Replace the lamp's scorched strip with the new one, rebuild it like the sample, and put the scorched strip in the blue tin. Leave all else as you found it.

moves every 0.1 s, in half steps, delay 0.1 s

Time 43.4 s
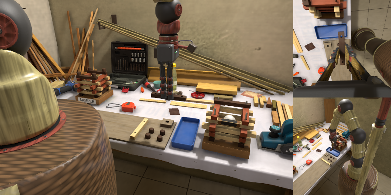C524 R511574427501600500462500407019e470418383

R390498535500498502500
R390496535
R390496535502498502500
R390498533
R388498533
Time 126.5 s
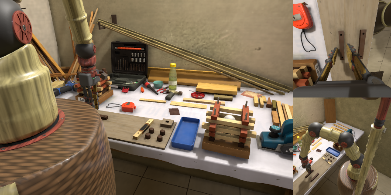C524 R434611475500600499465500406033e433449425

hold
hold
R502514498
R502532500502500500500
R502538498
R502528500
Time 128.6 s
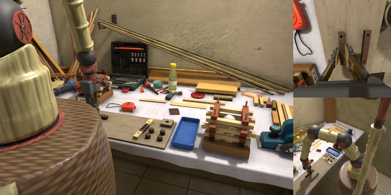C524 R434619475500600500465500406019e433455428

R502486498
R502470498
R506440498
R514416493
R531402488
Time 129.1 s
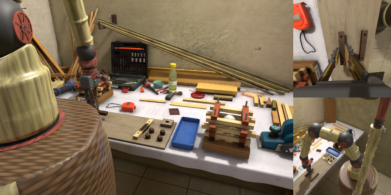C524 R435608475500600501465501406019e434446423

R547400483
R565406480
R575412477
R583420475
R587424473498502500500
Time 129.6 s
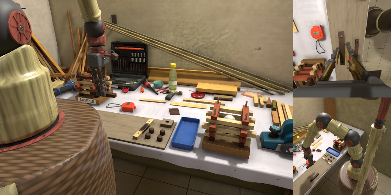C524 R452584470500600501465501406019e442429408

R592436470
R600448468
R606470466500502498500
R610486465
R612496465498502498500
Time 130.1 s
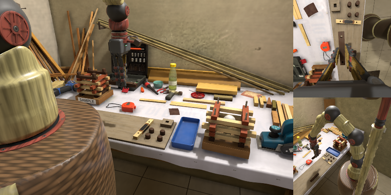C524 R478573462499600501463501407019e454423398

R612498465
R610498465500502498500
R610498465
R610498463500502498500
R610498463
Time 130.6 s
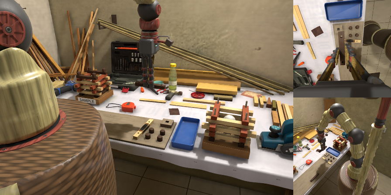C524 R507573453499600501462500408019e468425395

R610498463
R610500463500502498500
R608498465
R608498465498502498500
R608498465
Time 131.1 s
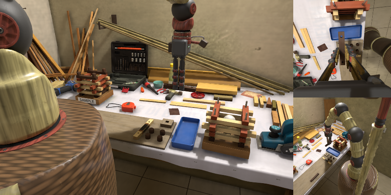C524 R536573444498600500461500408019e483430391

R608498463
R608496463
R606498464
R602498466
R592500468
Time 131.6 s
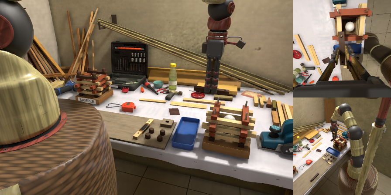C524 R565574435498600500460499408019e498438388

R577506475
R555512481
R533510488
R518504493502502498500
hold
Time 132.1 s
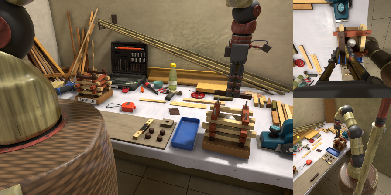C524 R579576431499600500460500408019e506444387

R498496496500500498500
hold
hold
hold
hold
R496496498
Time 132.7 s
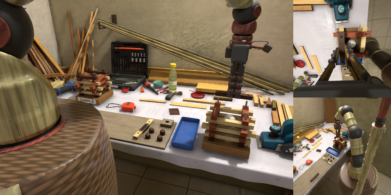C524 R579577431500600500460500408019e506444387

R494496498
hold
R496496498
hold
hold
R498500498
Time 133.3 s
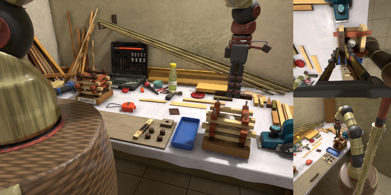C524 R579577431500600500460500408019e506444387

R496504498
R496506498
R498506498
R498506498
R498506496
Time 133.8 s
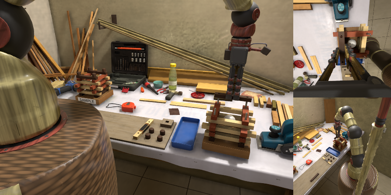C524 R579579431500600500460500408019e507445387

R498502496
hold
hold
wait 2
R498504498
R498512498
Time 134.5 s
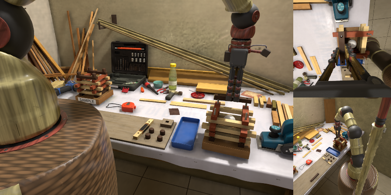C524 R579580431500600500460500408019e507446387

R498518498
R498516498
R498512498
R498506498
hold
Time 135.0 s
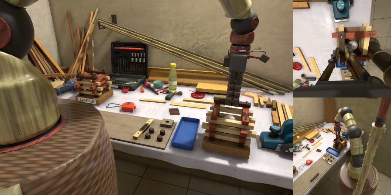C524 R579585431500600500460500408019e508449388

R496498498
hold
hold
R498498498500500500514
hold
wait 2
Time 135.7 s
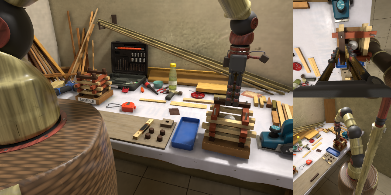C524 R579585431500600500460500408023e509449388

hold
hold
R496490496
R496484498
R498468498
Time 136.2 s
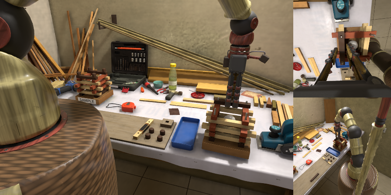C524 R579584431500600500460500408033e508448388

R498452498
R492446498
R480454499
R460470504
R438486508
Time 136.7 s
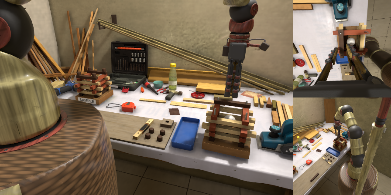C524 R575574431500600500460500408033e503441387

R417496511
R401496512
R393494513500498500500
R389496515
R389496515500498502500
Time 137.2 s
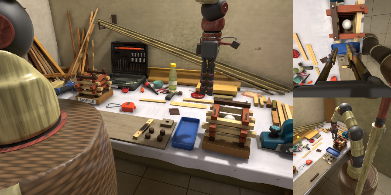C524 R549573435501600500461500408033e489431388

R391498515
R391498515500498502500
R389498515
R389502515
R389510515500498502500
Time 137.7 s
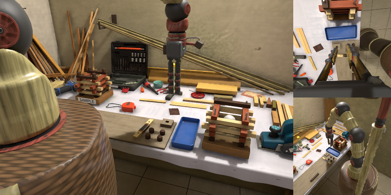C524 R520574440501600500462500408033e474425389

R391520515
R395530514500498502500
R397538514
R397540514502498502500
R395540514502498502500
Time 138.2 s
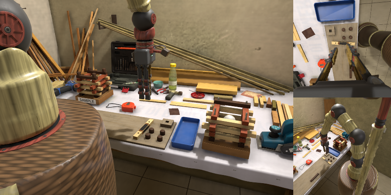C524 R492583444501600500463500407033e463426395

R395538514
R397540514
R397540514
R397540514500498502500
R397540514
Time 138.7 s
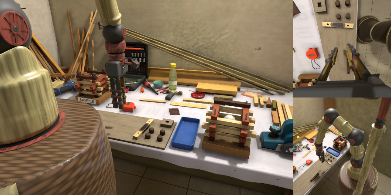C524 R465594449501600499464500407033e451431404

R397540514
R397540514
R399540516
R403542514
R417538511
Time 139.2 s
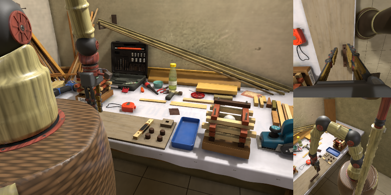C524 R438605453501600499464500407033e435439413

R434530510
R456520507
R476508505
R490502501
hold
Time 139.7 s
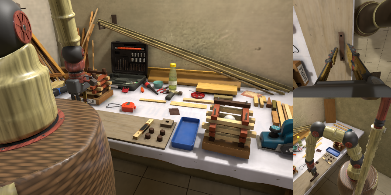C524 R427611455501600500465500407033e428443417

hold
hold
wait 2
R504496500
hold
R504498498
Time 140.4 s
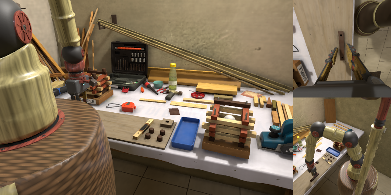C524 R427611455500600500465500407033e428443417

hold
hold
R502514500
R502530500502498502500
R502536498
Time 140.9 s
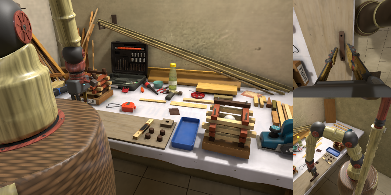C524 R427612455500600500465500407033e428444418

R502528498
R502516498
hold
hold
R502494498500500500467
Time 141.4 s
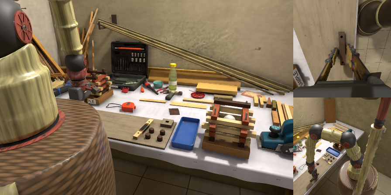C524 R427619455499600500465500406033e429450421

R502496498
hold
hold
hold
hold
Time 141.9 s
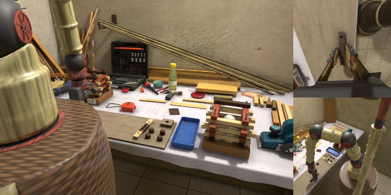C524 R427619455500600500465500406020e429450421

hold
hold
hold
hold
hold
